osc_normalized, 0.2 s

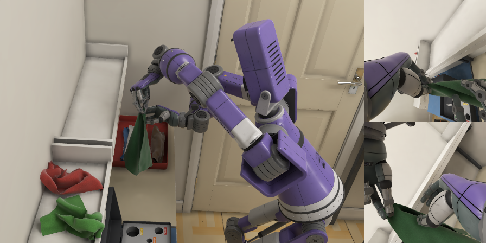R 544 -17 336, 68 73 0, 73 -68 -1, 29, tips 15 25 124, 23 68 125, 6 69 125, -10 41 66. L 542 25 402, -26 54 -80, -72 -66 -21, 0, tips 15 -41 125, 25 -49 125, 6 -48 125, -10 -43 56. Base. Camera 242 1267 1305, 10 -80 -59, -98 -19 9

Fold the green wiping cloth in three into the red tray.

[0.000, 0.000, 0.000, 0.000, 0.000, 0.000, 0.41, 0.000, 0.000, 0.000, 0.000, 0.000, 0.000, 0.000, 0.000, 0.000, 0.000, 0.000, 0.000, 0.000, 0.000, 0.000, 0.000, 0.000, 0.000, 1.00, 0.000, 0.000, 0.000, 0.000, 0.000, 0.000, 0.000, 0.000, 0.000, 0.000, 0.000, 0.000, 0.000, 0.000, 0.000]
